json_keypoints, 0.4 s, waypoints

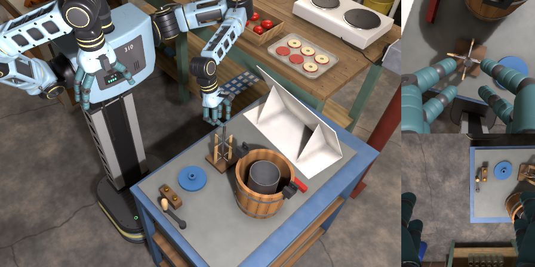R 372 -175 593, 0 0 -100, 0 100 0, 112, tips 19 -66 131, 19 66 131, -19 66 131, -19 -66 131. L 423 189 251, 32 9 -94, 26 -97 0, 25, tips 18 21 131, 19 -21 131, -19 -21 131, -19 20 131. Base. Camera 1019 -422 1199, -48 42 -77, 66 75 0
{"right": {"points": [371.9, -175.6, 712.5, 371.7, -241.2, 592.4, 371.7, -109.5, 592.7], "thumb": [18.6, -65.8, 131.2], "index": [18.6, 65.7, 131.2], "middle": [-18.6, 65.7, 131.2], "ring": [-18.6, -65.7, 131.2]}, "left": {"points": [384.4, 178.0, 363.8, 429.3, 166.8, 250.8, 417.5, 210.6, 250.9], "thumb": [18.4, 20.7, 131.1], "index": [18.6, -20.9, 130.9], "middle": [-18.6, -20.9, 131.2], "ring": [-18.6, 20.5, 130.7]}, "base": [0.0, 0.0, 0.000]}

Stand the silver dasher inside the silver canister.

{"right": {"points": [371.8, -175.7, 712.5, 371.8, -241.3, 592.3, 371.8, -109.6, 592.7]}, "left": {"points": [384.7, 178.1, 331.6, 430.6, 166.9, 218.9, 418.4, 211.1, 218.9], "thumb": [18.5, 20.7, 130.9], "index": [18.6, -21.0, 130.8], "middle": [-18.6, -21.4, 130.9], "ring": [-18.6, 20.8, 130.8]}, "base": [-0.1, 0.0, 0.000]}
